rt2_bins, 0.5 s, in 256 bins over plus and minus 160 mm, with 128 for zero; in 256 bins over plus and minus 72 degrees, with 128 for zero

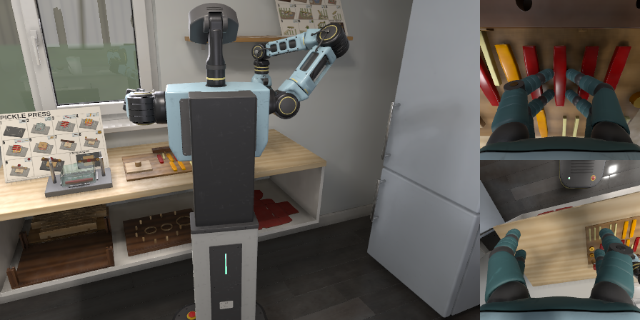R 348 -219 317, 0 0 -100, 0 100 0, 112, tips 19 -66 131, 19 66 131, -19 66 131, -19 -66 131. L 569 116 24, 1 0 -100, 21 -98 0, 16, tips 19 16 131, 19 -16 131, -19 -16 130, -19 16 130. Base. Camera -1055 109 656, 91 -16 -38, -17 -99 1

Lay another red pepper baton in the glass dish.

0 128 128 128 128 128 128 0 128 128 128 128 128 128 128 128 128 128 128 128 128 129 146 128 128 128 252 128 128 128 128 128 128 128 128 128 128 128 128 128 128 128
